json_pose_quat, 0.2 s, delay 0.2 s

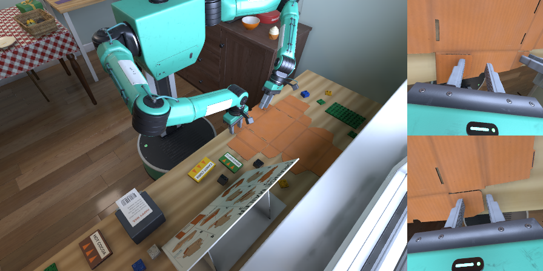R 477 55 15, 1 10 -99, 4 -99 -10, 41. L 471 254 31, 4 -49 -87, 3 -87 49, 38. Base. Camera 921 -490 804, -50 40 -77, 64 77 -2
{"right": {"position": [0.477, 0.055, 0.015], "rotation": [0.052, -0.998, -0.018, -0.005], "gripper": 0.041}, "left": {"position": [0.471, 0.254, 0.031], "rotation": [0.251, 0.968, 0.020, 0.015], "gripper": 0.038}, "base": [0.000, 0.000, 0.000]}

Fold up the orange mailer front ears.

{"right": {"position": [0.477, 0.067, 0.028], "rotation": [0.091, -0.996, -0.014, -0.002], "gripper": 0.040}, "left": {"position": [0.470, 0.254, 0.022], "rotation": [0.253, 0.967, 0.020, 0.011], "gripper": 0.040}}
